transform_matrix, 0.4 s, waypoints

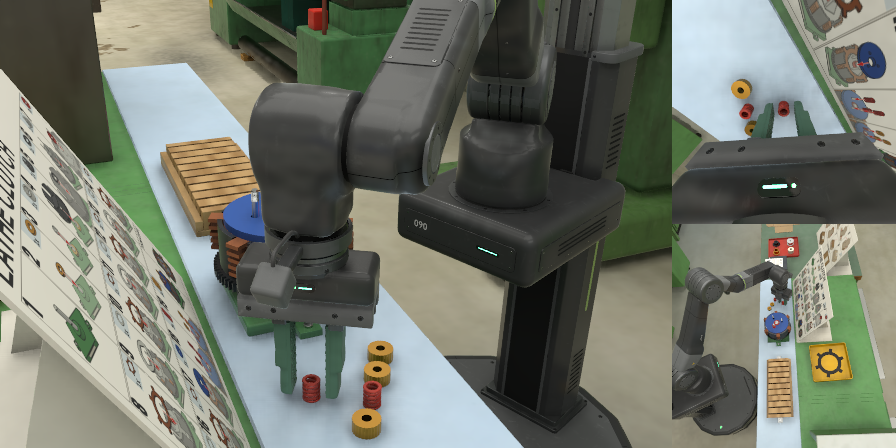R 668 204 26, 0 0 -100, 58 -81 0, 29. Base. Camera 1024 593 429, -64 -64 -43, -71 70 0
matrix: 0.812 0.583 0.000 0.668 0.583 -0.812 -0.002 0.204 -0.001 0.001 -1.000 0.026; gripper: 0.029
base: 0.000 0.000 0.000

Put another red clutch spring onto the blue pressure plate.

matrix: 0.820 0.572 0.003 0.667 0.572 -0.820 -0.004 0.204 0.000 0.005 -1.000 0.021; gripper: 0.011
